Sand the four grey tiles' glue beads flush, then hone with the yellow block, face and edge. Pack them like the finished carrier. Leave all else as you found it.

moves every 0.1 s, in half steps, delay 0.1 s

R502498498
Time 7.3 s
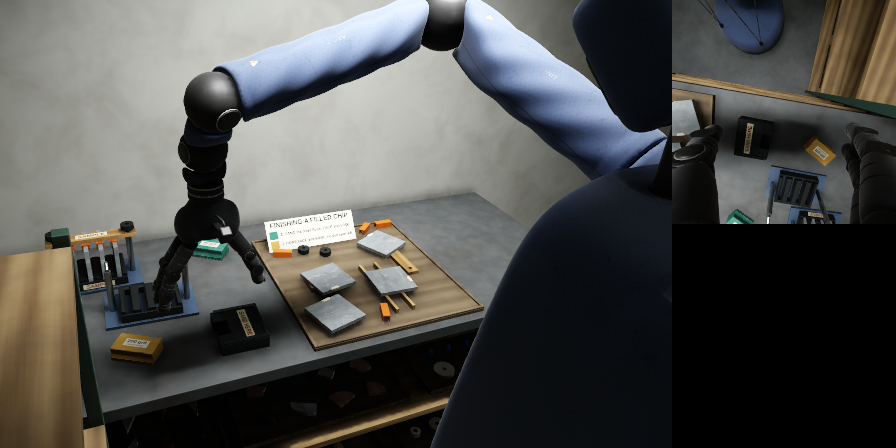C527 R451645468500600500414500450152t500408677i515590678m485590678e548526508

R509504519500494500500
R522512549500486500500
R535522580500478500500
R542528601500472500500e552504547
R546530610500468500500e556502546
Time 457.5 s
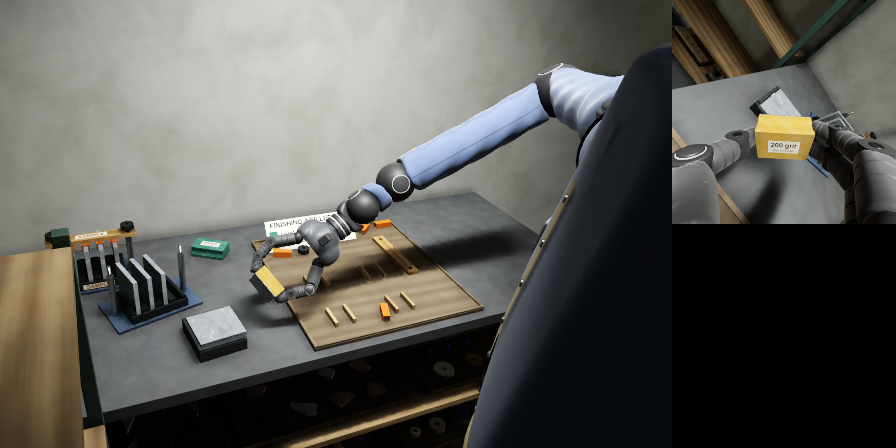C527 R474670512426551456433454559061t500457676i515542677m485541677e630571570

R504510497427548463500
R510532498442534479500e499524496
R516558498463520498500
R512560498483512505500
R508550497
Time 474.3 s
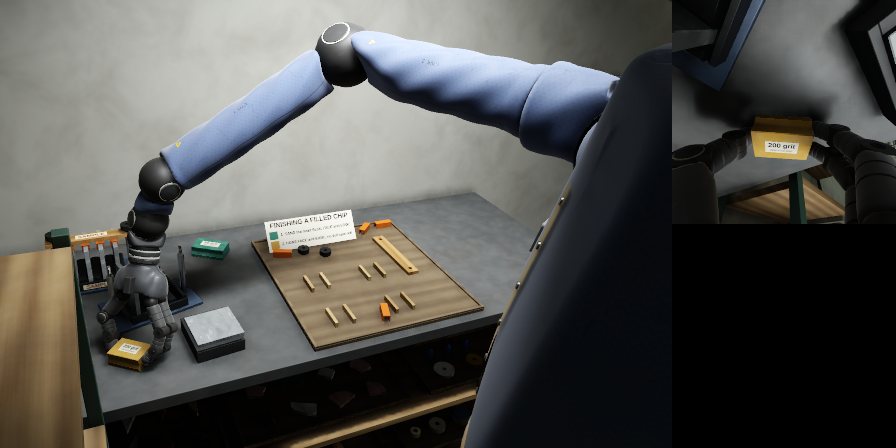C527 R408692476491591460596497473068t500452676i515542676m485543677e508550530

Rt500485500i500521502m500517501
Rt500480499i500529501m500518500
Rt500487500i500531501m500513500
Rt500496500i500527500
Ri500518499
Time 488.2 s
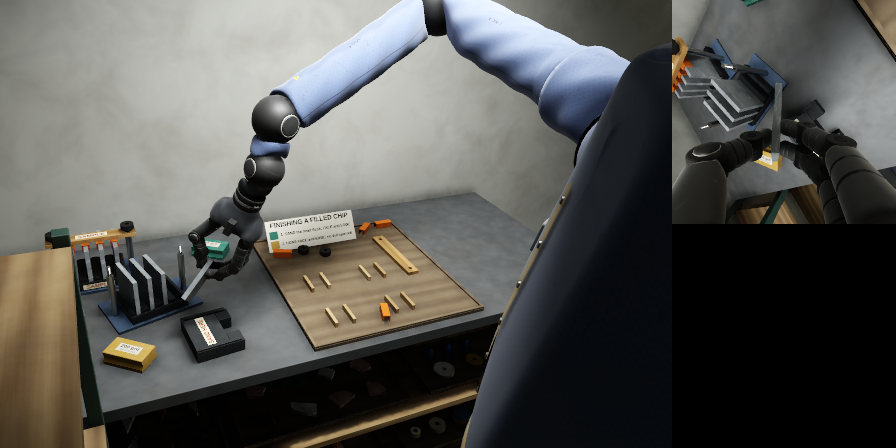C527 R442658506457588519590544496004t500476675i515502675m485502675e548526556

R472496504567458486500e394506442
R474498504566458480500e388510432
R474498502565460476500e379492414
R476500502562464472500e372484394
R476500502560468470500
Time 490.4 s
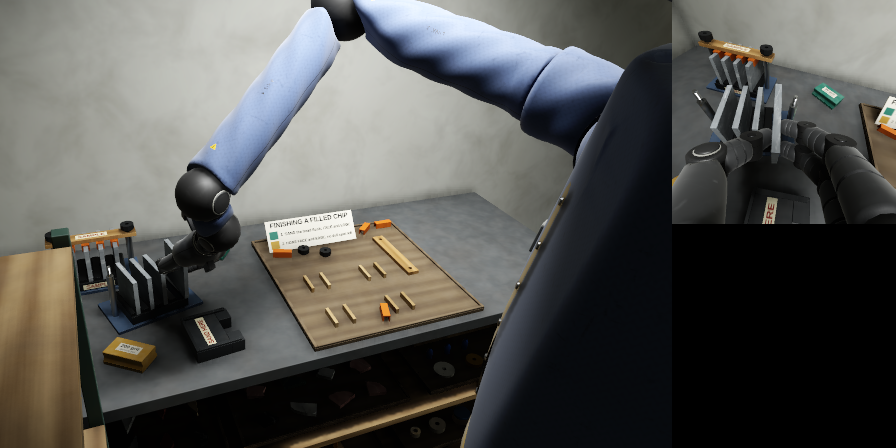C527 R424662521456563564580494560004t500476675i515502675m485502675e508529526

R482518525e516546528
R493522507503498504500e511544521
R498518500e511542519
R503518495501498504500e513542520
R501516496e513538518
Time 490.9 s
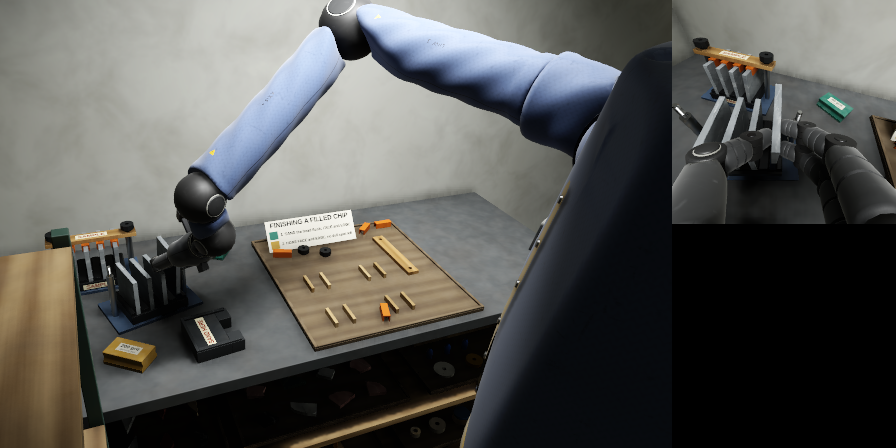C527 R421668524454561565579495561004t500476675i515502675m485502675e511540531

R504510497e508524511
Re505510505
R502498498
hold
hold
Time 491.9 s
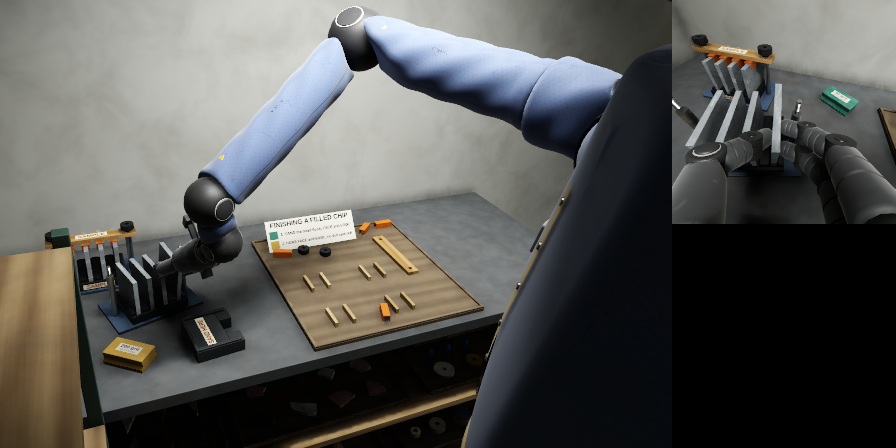C527 R423672524452563562579500561004t500476675i515503675m485502675e515545537

R493498509484498488500
R491502509486498490500
R491506505491498493500
R492506503t500523490i500481490
R494506501499502496500
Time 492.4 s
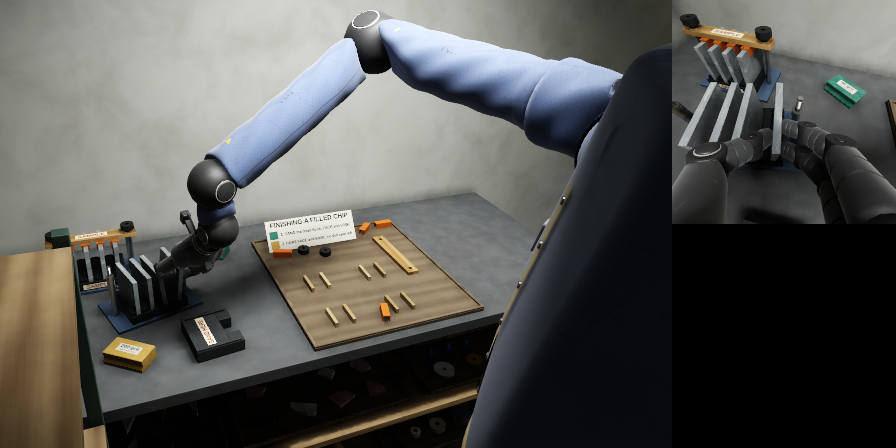C527 R422673525455572554578502563003t500476675i515503676m485502675e522545543

hold
hold
Rt500501500i500509503m500512505
Rt500501500i500517505m500521507
Rt500501500i500520506m500521507
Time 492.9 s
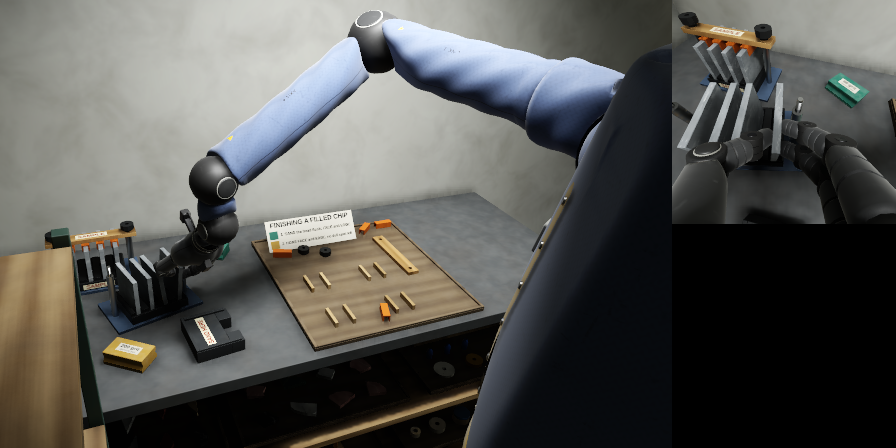C527 R421673525455572553578502563009t500477675i515509678m485510679e523545543

Rt500499500i500513504
R498506500i500504502m500498500
Ri500502502m500492498
Ri500500502m500491498
Ri500499501
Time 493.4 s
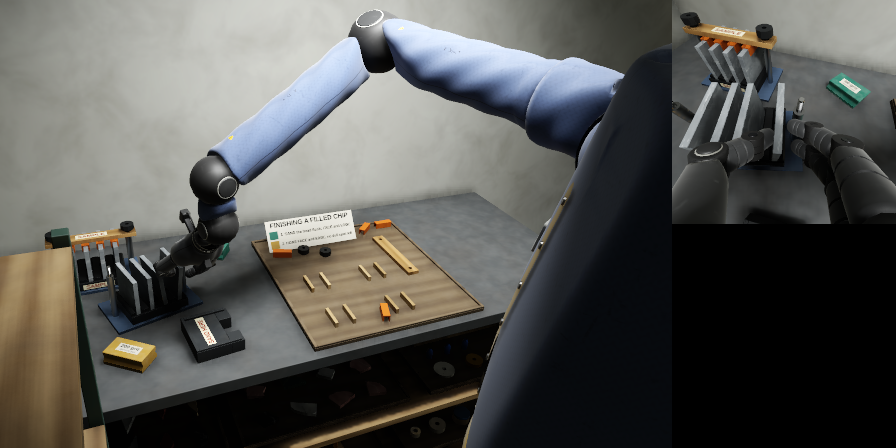C527 R421673525455572553578502563014t500477675i515512679m485516681e523545543

Ri500499501m500497499
Ri500499500
Ri500500499
Ri500501498
R498504498
R504494489i500501500
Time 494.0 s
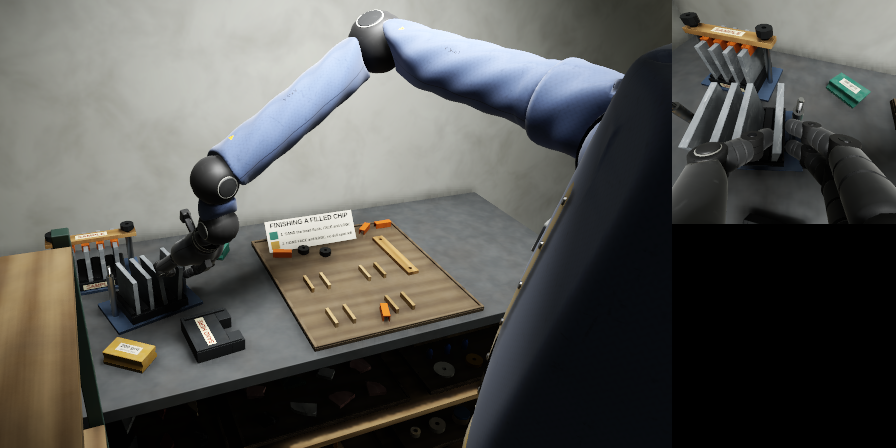C527 R421673525455572553578502563013t500476675i515511678m485513680e523545543

R511480480
R516466473
R518454475
R517450479
R512452484i500501500m500501499
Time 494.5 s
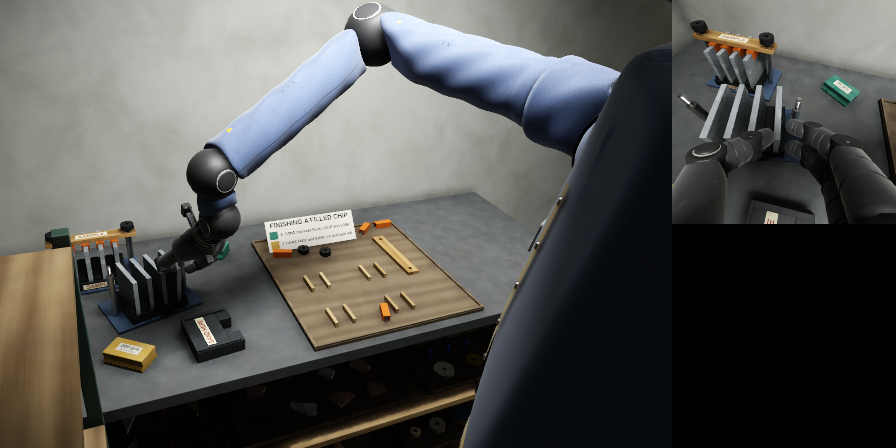C527 R425664520457572554578501562014t500476675i515512679m485513680e522540542

R505466491i500502500
R501482494m500501499
R501492496i500502500m500501499
Rm500501499
hold
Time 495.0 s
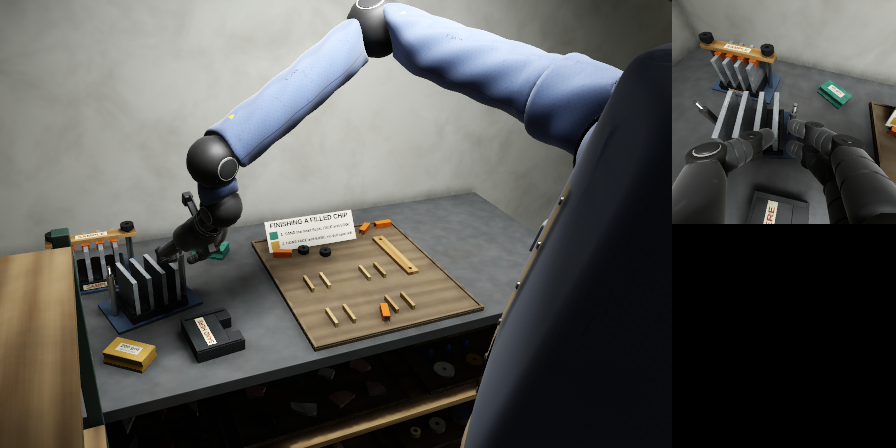C527 R426660520457572554579500562015t500476675i515514679m485514678e523537542

hold
hold
hold
hold
hold
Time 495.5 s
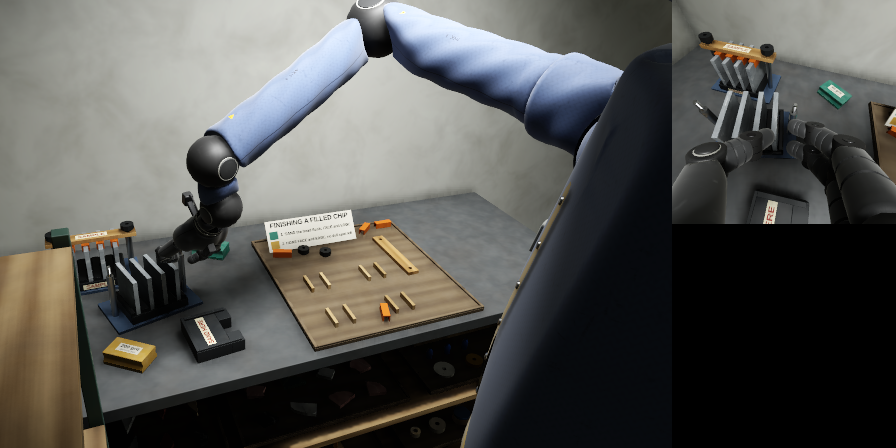C527 R426660520457572554579500562015t500476675i515514679m485514678e522537542

hold
hold
R509502482479518509500t500499502i500509500m500509500
R519508469454540519500t500491502i500518500m500517500
R528514461439556522500t500483502i500525500m500524500
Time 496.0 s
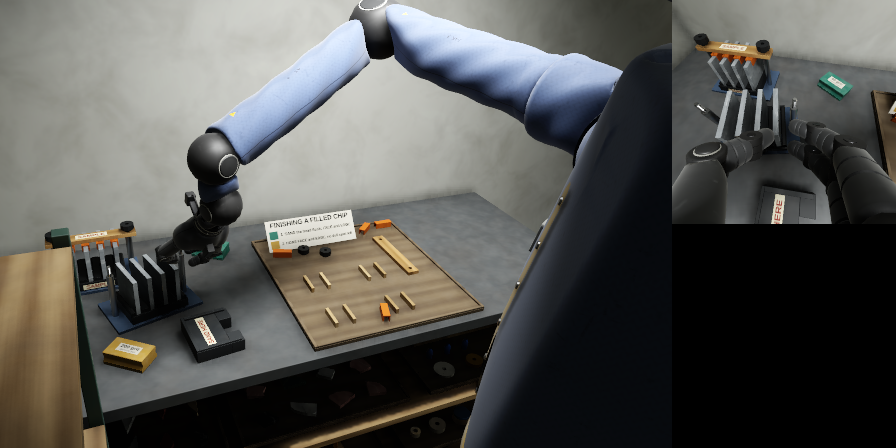C527 R429662515460580546588519543031t500472677i515525679m485525678e526540545

R531518455429568523500t500476501i500528500m500527500
R532520448426578518500t500473500i500528500m500528500e559554541
R534520448427582511500t500472499i500528499m500529499e554552536
R532520448430586505500t500473499i500528499m500529499e549554531
R533520450433588498500t500478500i500524499m500525500e549558529
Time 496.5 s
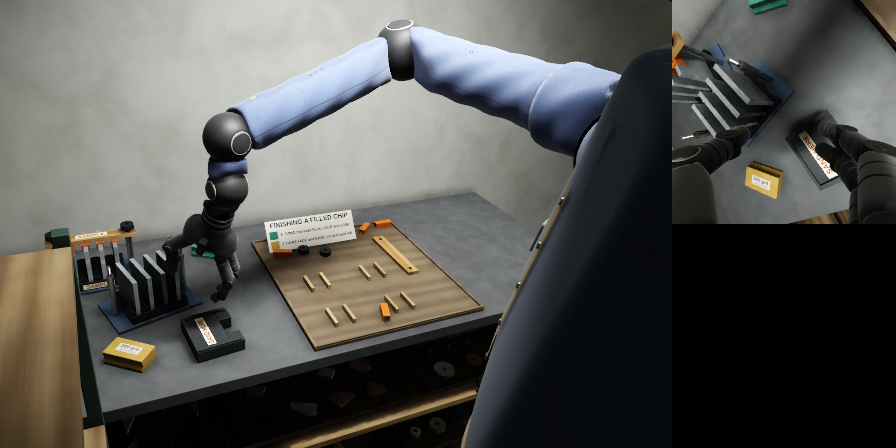C527 R438668501473595513583530453114t500431677i515567679m485567678e540553555

R531524453436588490500t500485500e540562520
R526526459441582485500t500491500m500507500e535562515
R520538471462554488500e521556507
R512544484485522494500e508540501
R506534489t500501500
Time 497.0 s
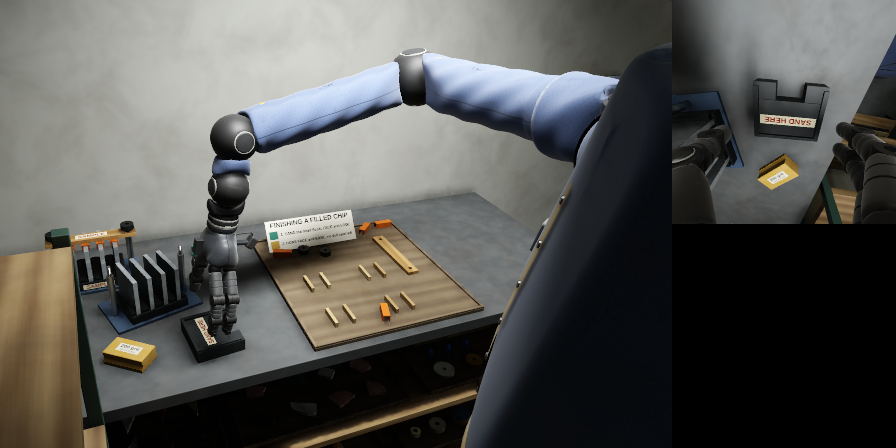C527 R443677494482598490550500413136t500419677i515578678m485578678e547566558

R501516494498500500500t500501500
R501504496
hold
hold
hold
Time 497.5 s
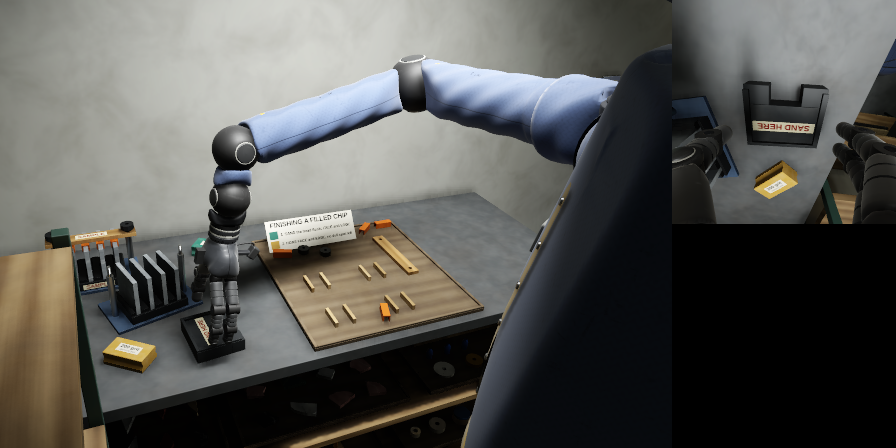C527 R443680493482598489549500413136t500420677i515578678m485578678e547568558

R500516498508500485500
R500534498516500471500
R497538494516500473500e409484447
R499536496511500482500e431476458
R504532497507500491500e462488476
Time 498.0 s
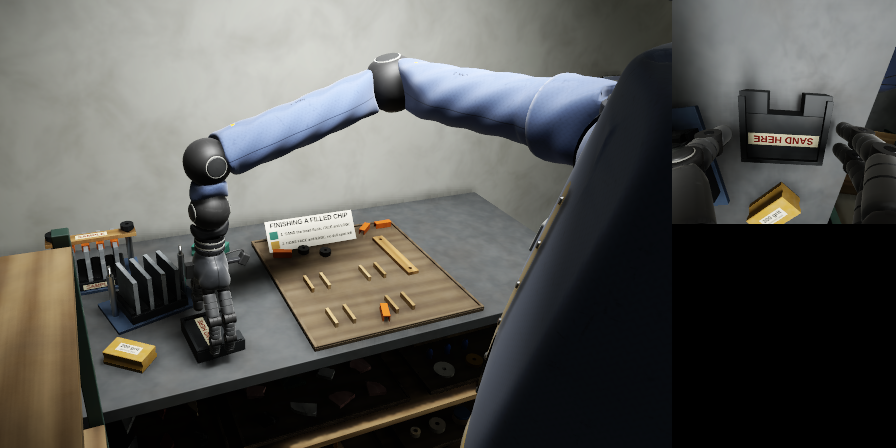C527 R443688493499600498549499413136t500420677i515578678m485578678e531565548

R504530499
R504516499
hold
R499498496
hold
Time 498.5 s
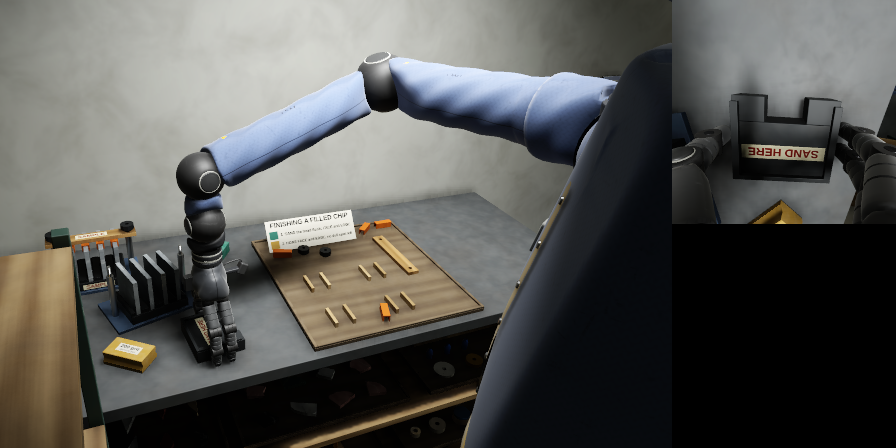C527 R444693494500600500549499413136t500420677i515578678m485578678e529566547

Rt500504500i500496500m500497500
Rt500505500i500495500m500496500
Ri500495500m500496500
Rt500503500i500495500m500496500
Ri500495500m500496500
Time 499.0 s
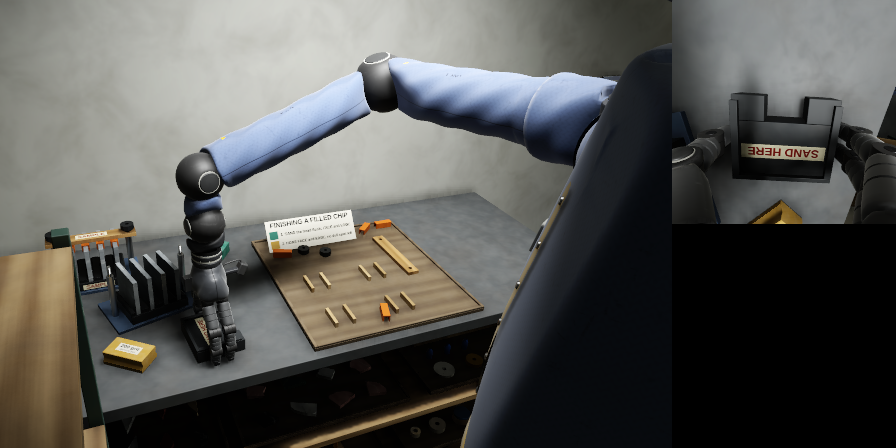C527 R444693494500600500549500413125t500425677i515572678m485574678e529566547

Rt500502500i500495500m500496500
Rt500502500i500495500m500496500
Rt500503500i500499500m500496500
Rt500503500m500496500
Rt500504500m500495500
Ri500495501m500496501
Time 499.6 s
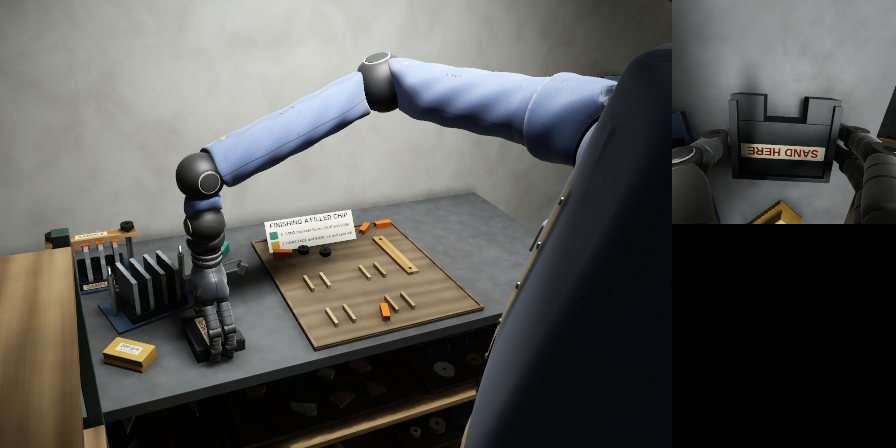C527 R444692493500600500549499413114t500431677i515567678m485568678e529566547

Rt500517501i500484501m500487501
Rt500530500i500474501m500476501
Rt500534499i500472500m500473500
Rt500535499i500471500m500472500
Rt500535498i500471499
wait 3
R506496499500472502500
R512496502502444502500
R517498503502430500500
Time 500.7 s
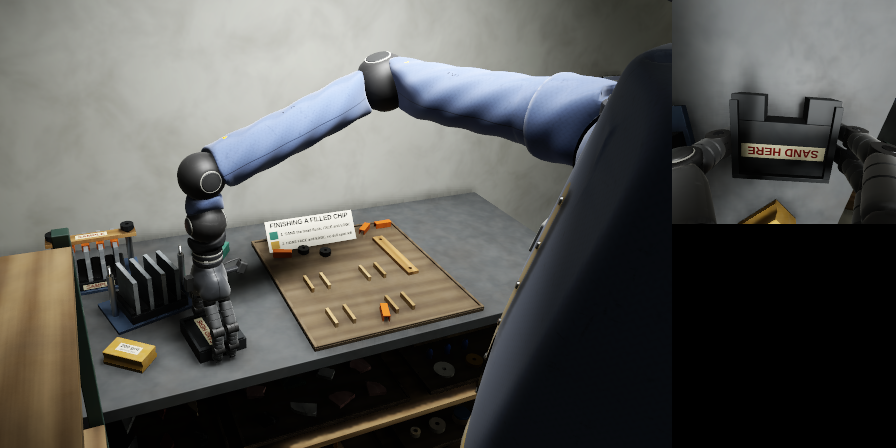C527 R445692494500600499564500423113t500431677i515567678m485567678e529565548

R521498505502426500500
R521496505502424500500e503476504
R521498505502422500500e500474502
R521496505502422502500e503478504
R521496505502422502500
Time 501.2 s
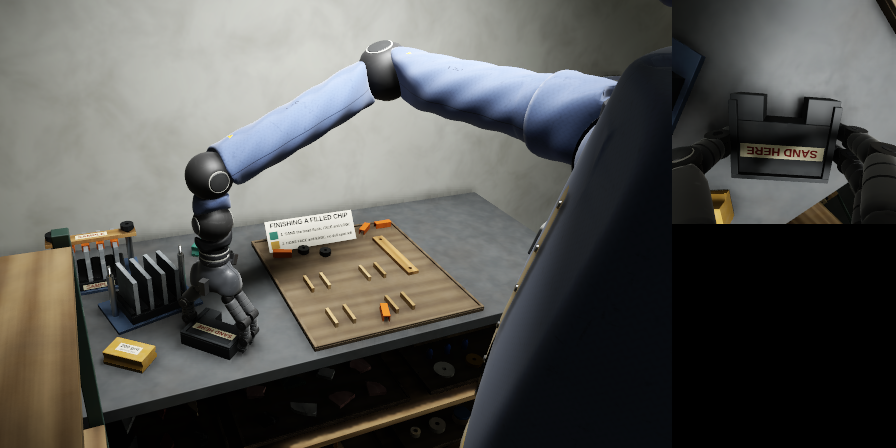C527 R448692495500600499597499476113t500430677i515566678m485566678e530559549

R519498505502422502500
R519498507502424502500e503476504
R519498507500424502500
R517496505500424502500
R517498505502422502500
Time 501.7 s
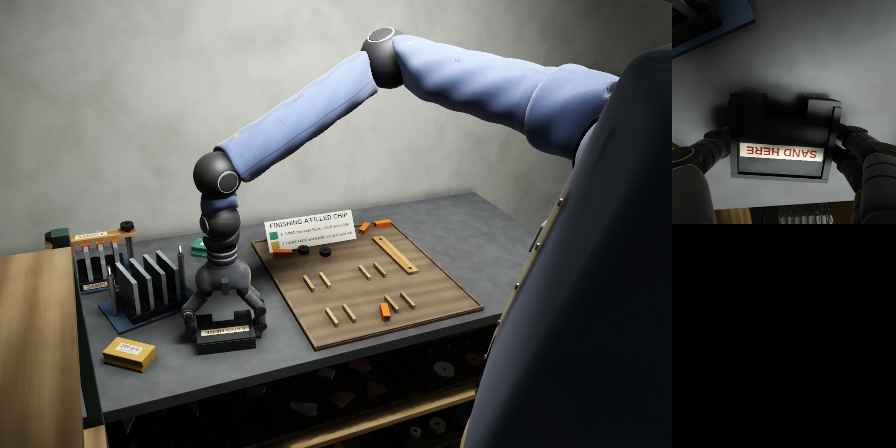C527 R452692497501600499592499539113t500430676i515566678m485565678e531553549

R515496506501422504500
R515498506500424502500e505474503
R513498506500424502500e497472496
R511498504500424502500
R511498504500424502500
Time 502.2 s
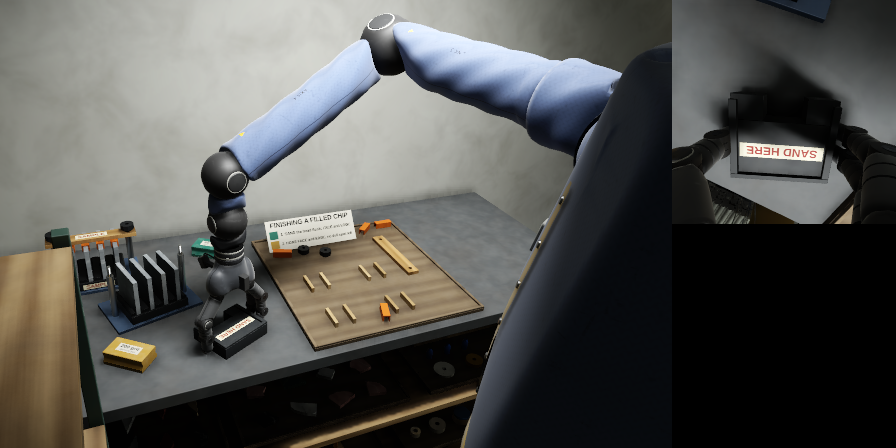C527 R455692498501600500550499586113t500430676i515566678m485565678e530546548

R513498504498422502500
R513498504498422502500
R513498504500422502500
R511498504500422502500
R511498504498422500500e500474498
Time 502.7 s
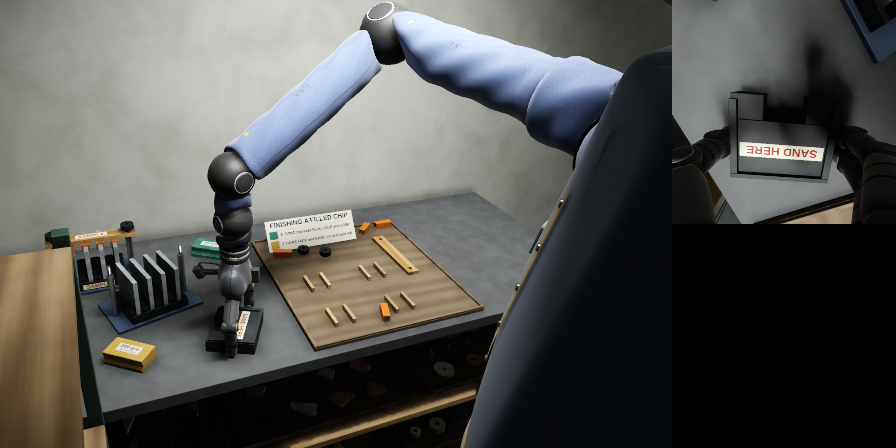C527 R458692500500600501482500598113t500430676i515566678m485565678e530540547

R511498504498426500500e497476496
R509498503498450502500e502484500
Re502496500
hold
hold
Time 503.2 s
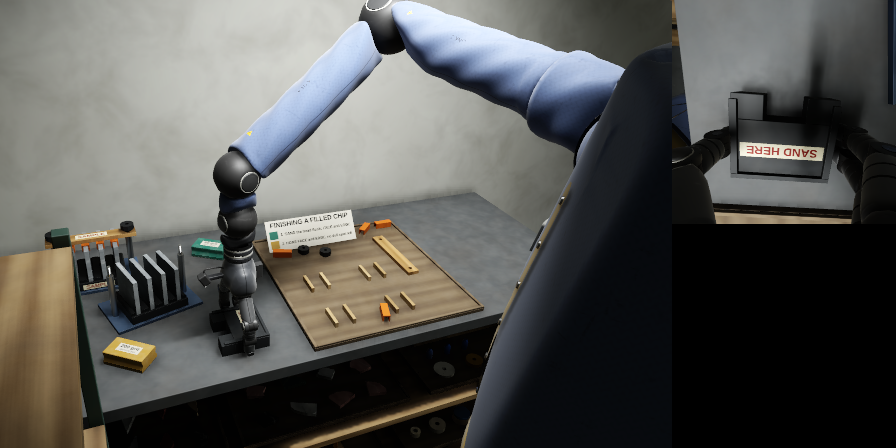C527 R459692500500600500458500591113t500430676i515566678m485565678e529536546

R502498500500494500500t500528500i500480500m500481500
Rt500509501i500493501m500494501
Rt500499500i500501500m500501500
Rt500498500i500502500m500502500
Rt500497500i500503500m500503500
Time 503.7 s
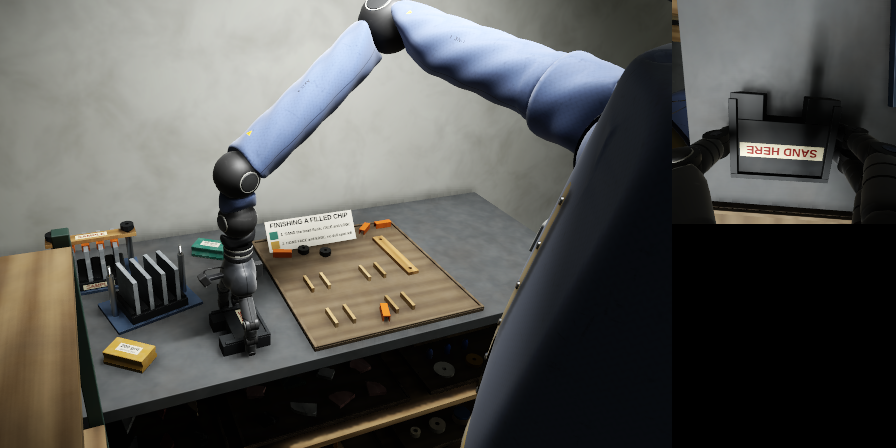C527 R459692501500600500456500590118t500427676i515568678m485568678e529536546

Rt500497500i500504500m500504500
R501496496t500490500i500511500m500513500
Ri500511500m500516499
Rt500494500m500510499
Rt500499500m500502500
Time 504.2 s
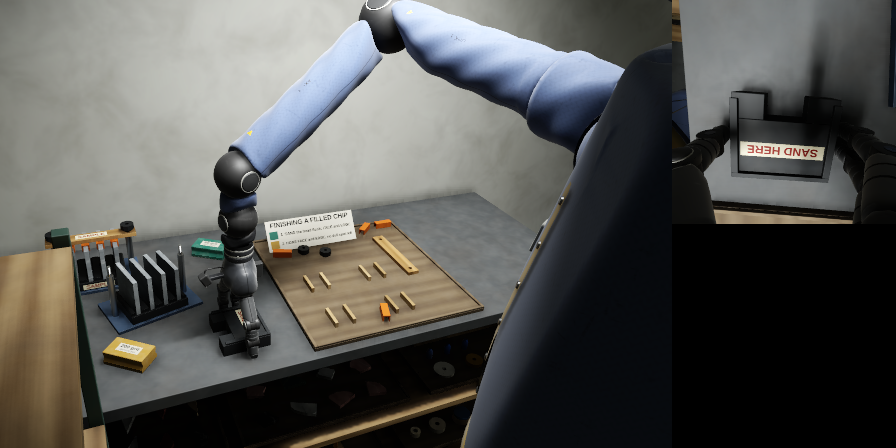C527 R459692500500600500455500589141t500417676i515580678m485582678e529536546

R502498498
hold
Rm500499500
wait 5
R500492498
R500472498
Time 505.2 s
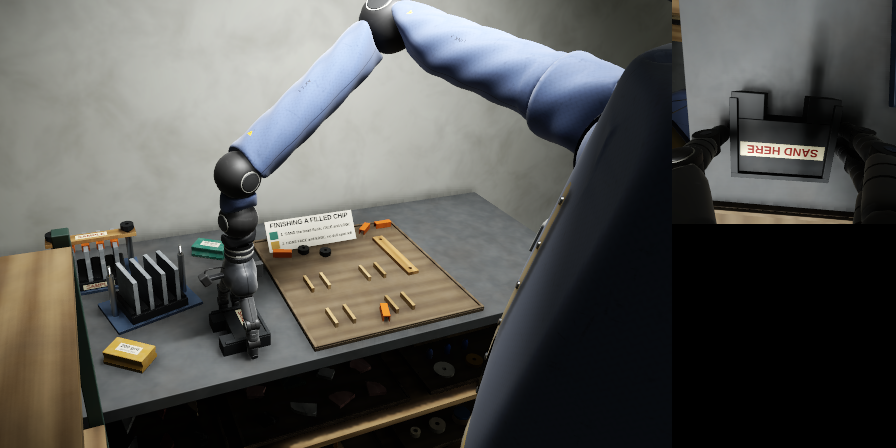C527 R459692500500600500455500589140t500417676i515580678m485580678e529535546

R501452496
R501440496
R502444498
R500464498
hold
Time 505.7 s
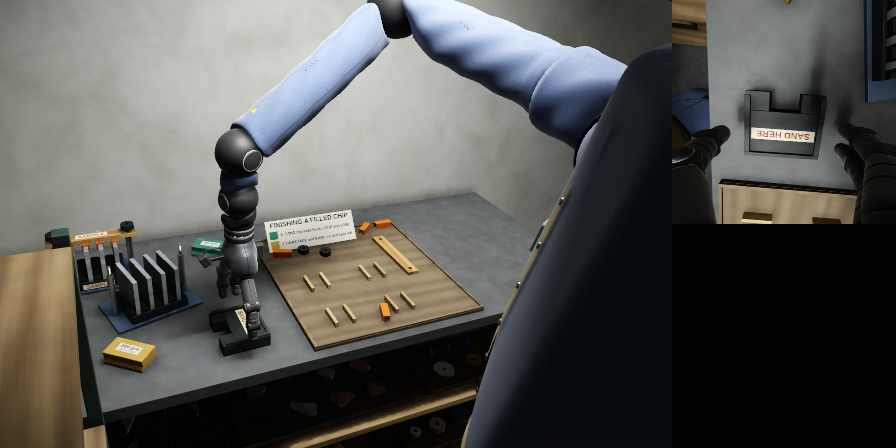C527 R459680500500600500455500589140t500418676i515580678m485581678e532528547

R500498498
hold
R504496497500506500500t500505500i500496500m500496500
R518494501500534500500t500512500i500488500m500488500
R537494506500566500500t500512500i500488500m500488500
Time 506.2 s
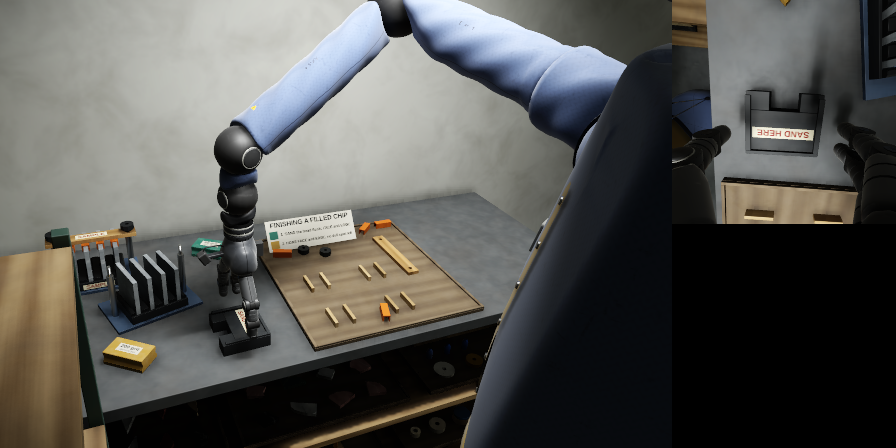C527 R460680501500600500465500594131t500423676i515576678m485576678e534528548

R548494509500586500500t500509500i500488500m500488500
R552494508500596500500t500505500i500488500m500488500e550528535
R550494508498598500500t500504500i500488500m500488500e552524532
R550494508500598500500t500505500i500488500m500488500e553520530
R552494508500598498500t500508500i500488500m500488500e553522528
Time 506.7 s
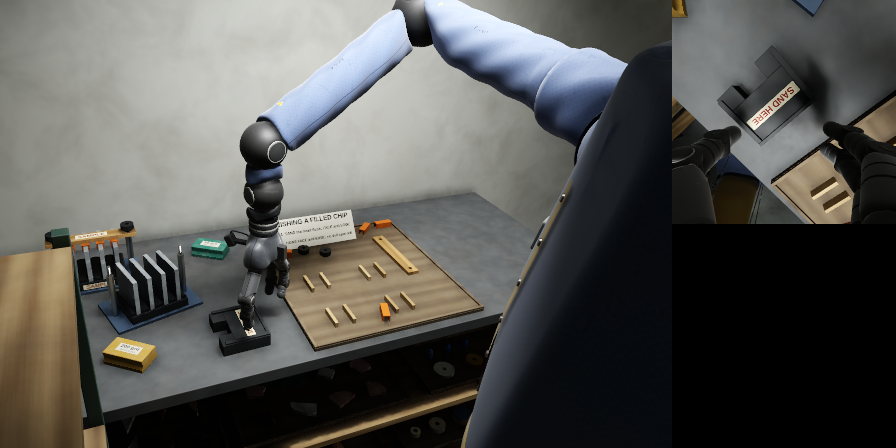C527 R474679504500600500550500586101t500433676i515557678m485557678e548534557

R550492510500598498500t500509500i500488500m500488500e557524530
R550492510500598498500t500510500i500488500m500488500e553522526
R552494508500598500500t500509500i500488500m500488500e557520526
R550494510500598500500t500509500i500488500m500488500e554518522
R552494508500596498500t500511500i500488500m500488500e556520522
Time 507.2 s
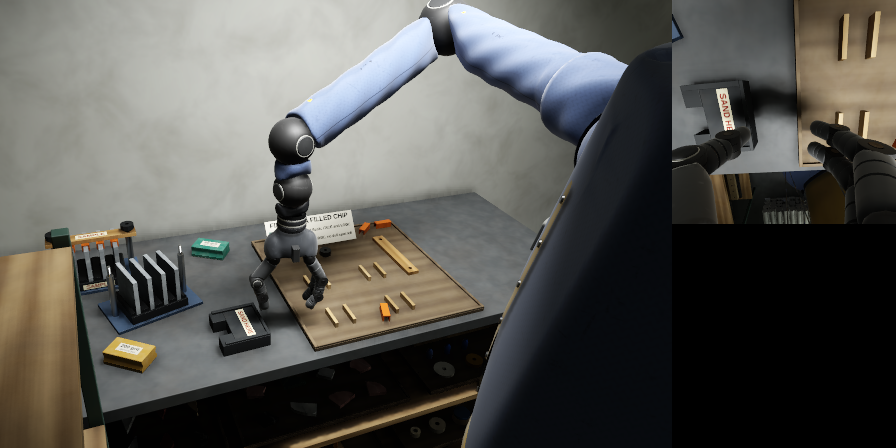C527 R487677507500600500599500511070t500447676i515540678m485540678e563539564

R550492508500598498500t500512500i500488500m500488500e556518520
R552494510500598498500t500512500i500489500m500489500e560518519
R550492508500598500500t500512500i500495500m500495500e559516517
R550494510500598500500t500512500i500496500m500496500e559516515
R550494510500598498500t500512500e557514513
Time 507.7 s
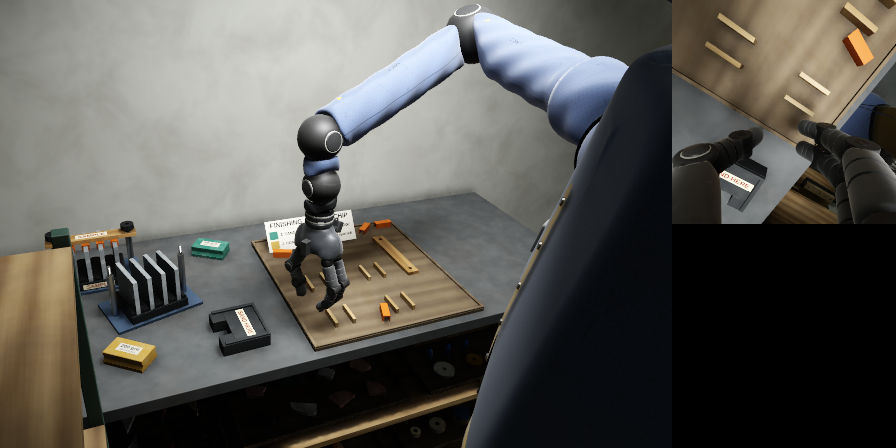C527 R501676511499600500569500427039t500465677i515527678m485527678e579543569

R552494508500598498500t500504499i500494499m500494499e559512513
R552494508500598498500t500503500i500499500m500499500e556512509
R552492510500598500500t500506499i500495499m500495499e562512509
R550492508500598500500t500503500i500502500m500502500e564512508
R550492508500598498500e564512508
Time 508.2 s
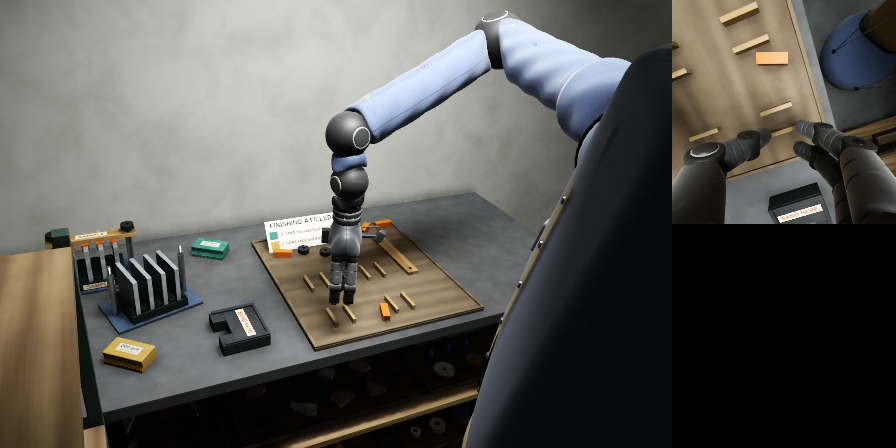C527 R515675514499600500483500401026t500474676i515523678m485523678e595546572

R552494508500598498500t500499501e564510506
R552494510500598500500e565512502
R552494508500600500500e567510502
R552494510500600498500e565514500
R552492510500602498500e569508499
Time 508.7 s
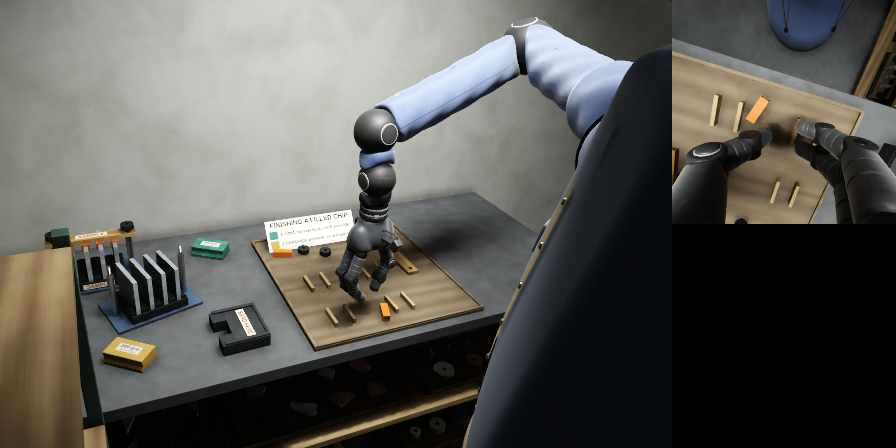C527 R531674518500600500407500465030t500473677i515525678m485525678e612548573

R550498508500602500500
R544502507500598500500
R531520505500566500500
R516534501500530500500e514516500
R508530499e506508499
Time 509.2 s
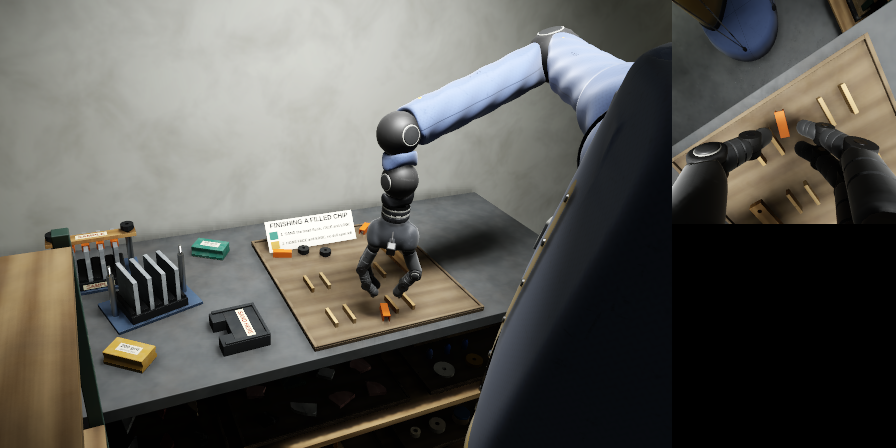C527 R539678520500600500403500524030t500473677i515525678m485525678e623552572

R504514499500502500500
hold
R501498496
R501498496
hold
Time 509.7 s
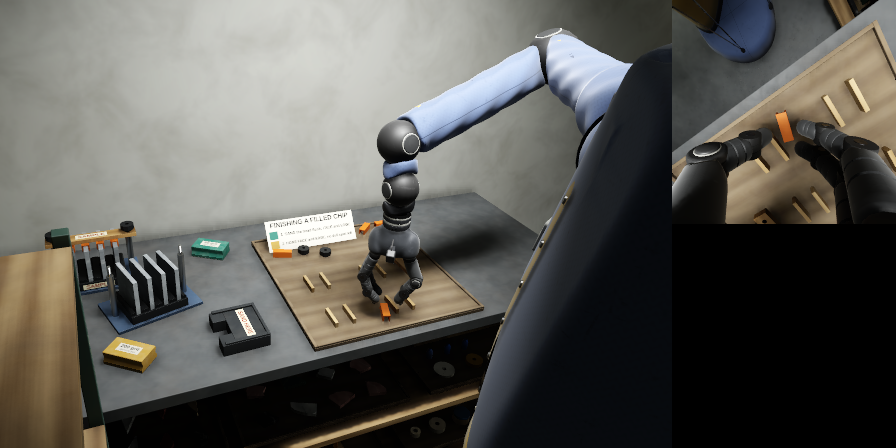C527 R540680520500600500403500525030t500473677i515525678m485525678e623552572

hold
R500518498500502500500
R497540496500504500500
R499544496
R500532498
R502516498
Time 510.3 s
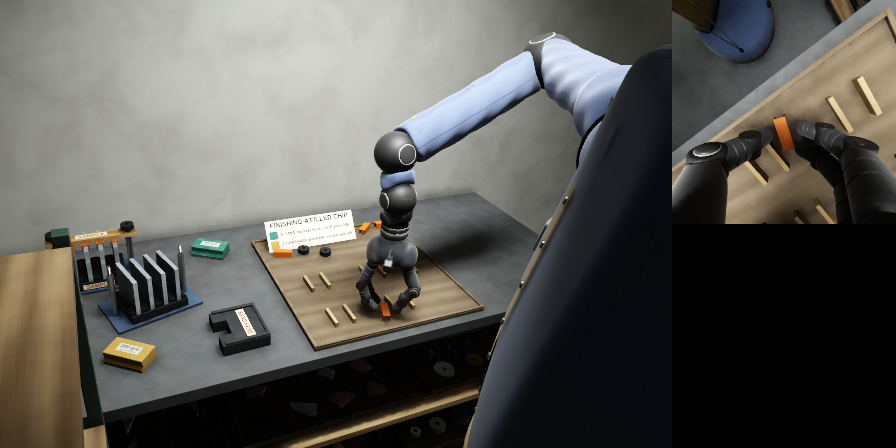C527 R539689520500600500404501526030t500473677i515525678m485525678e621556573

hold
R501498496
hold
Rt500505500i500496500m500496500
Rt500505500m500491500
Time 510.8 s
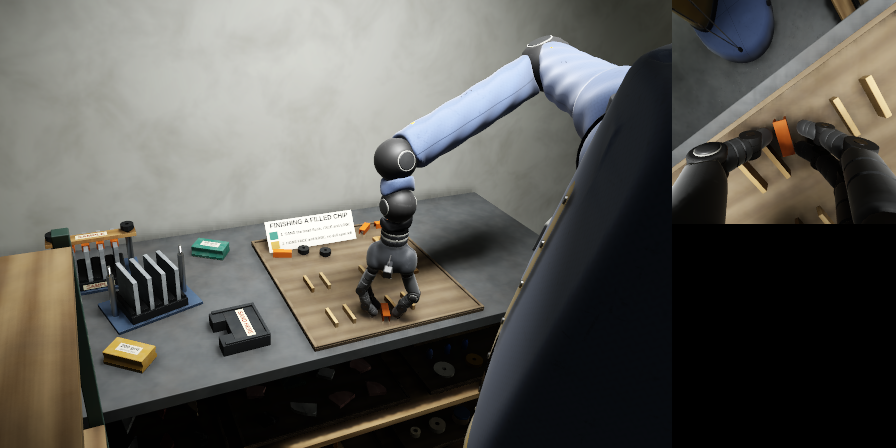C527 R539690520500600500404500526028t500474677i515525678m485525678e621557573

Rt500506500i500496500m500496500
Rt500506500i500496500m500495500
Ri500496500m500496500
Ri500496500
Rt500502499i500499500m500499500
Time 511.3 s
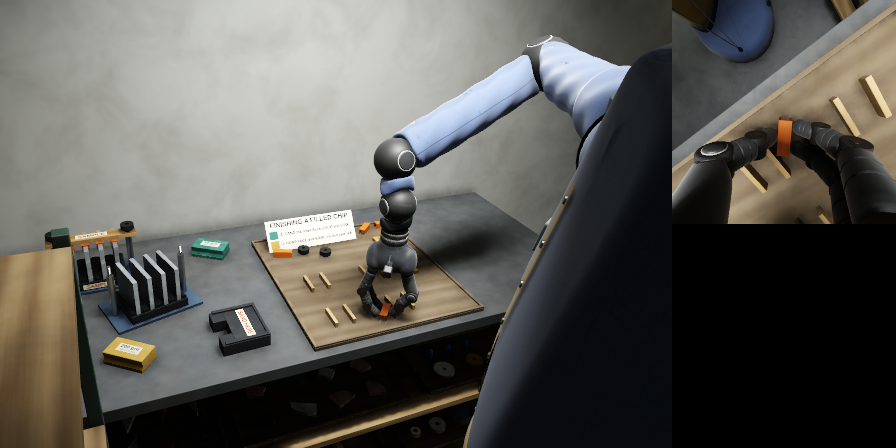C527 R539689520500600500404500526015t500481677i515519678m485518678e621556573

Rt500505498i500498499m500499499
Rt500507497i500497498m500497498
Rt500506498i500497499
Ri500496499m500495499
hold
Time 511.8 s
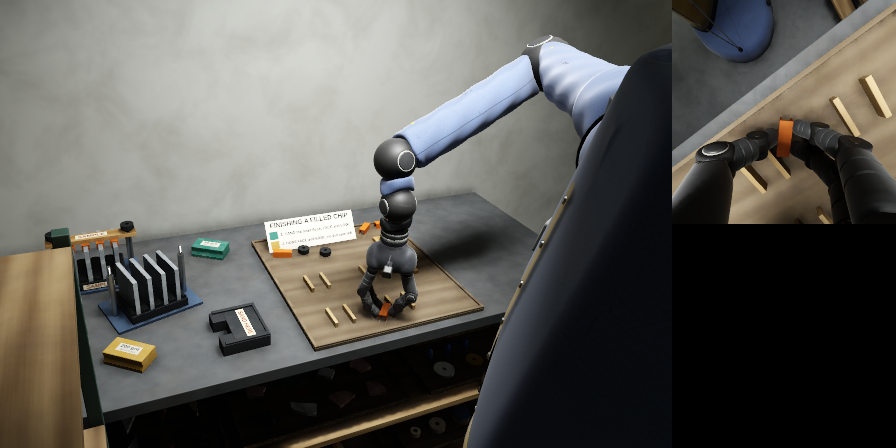C527 R539690520500600500404500526013t500483676i515519678m485518678e621557573

hold
R500476498
R498456498
R479450495500496500500e490476502
R455456495500490500500
R416464495502484500500
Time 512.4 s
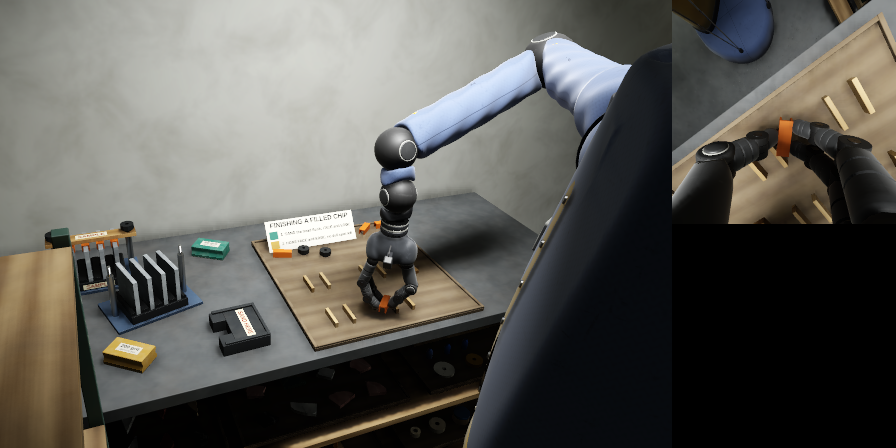C527 R534681520500600499403500523013t500482676i515519678m485517678e618552573

R388472495502480498500
R375474493500478498500e378478495
R371474492500476500500e385476492
R375472493500476502500e395482486
R377472493500476502500e398484482
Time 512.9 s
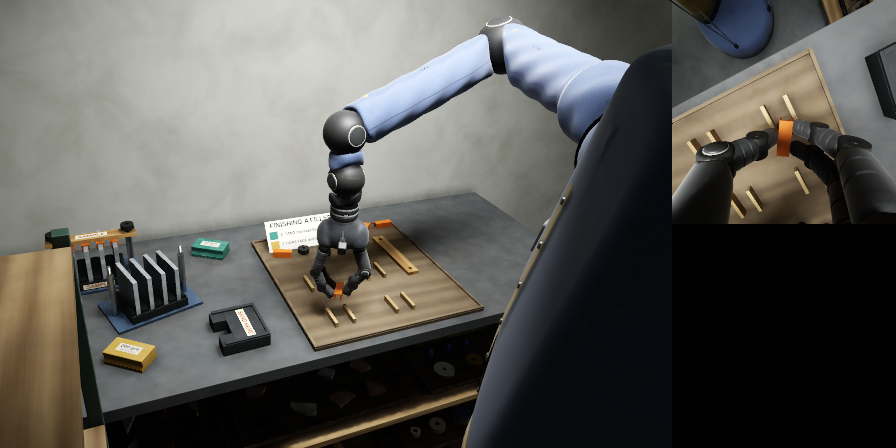C527 R501674519501600500400501502013t500482676i515519678m485517678e585546571

R375474493500476502500e399486477
R371472494500476502500e396484472
R373474493502476502500e398486467
R375474493502476502500e403486464
R375472493500476502500e400486457
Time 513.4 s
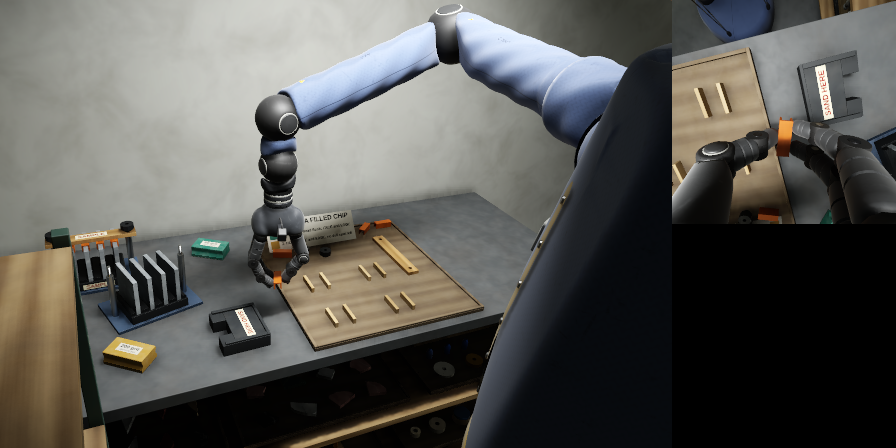C527 R467668517501600500402501479013t500482676i515519678m485517678e556541562

R375472493500476502500e404488454
R373472493500476502500e403490448
R373476493502476502500e402494442
R376474495502476502500e403490436
R377474493502476502500
